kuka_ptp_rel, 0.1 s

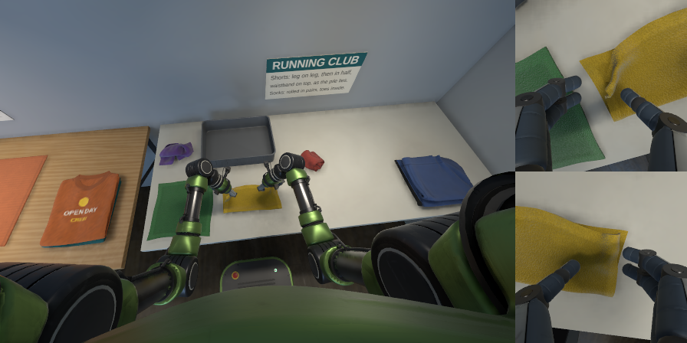R joints -6 1 93 38 -93 76, 487 -111 880, 18 0 -98, 31 -95 6, 53, tips 0 -36 146, 12 35 147, -12 34 147. L joints -8 3 91 35 -100 67, 483 103 879, 18 0 -98, -52 -85 -10, 49, tips 0 34 146, 12 -32 147, -12 -32 147. Torso joints 752. Base. Camera 98 -7 1740, 48 -5 -87, -11 -99 0

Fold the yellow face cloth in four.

R: GRIP(54.6)
L: GRIP(49.6)
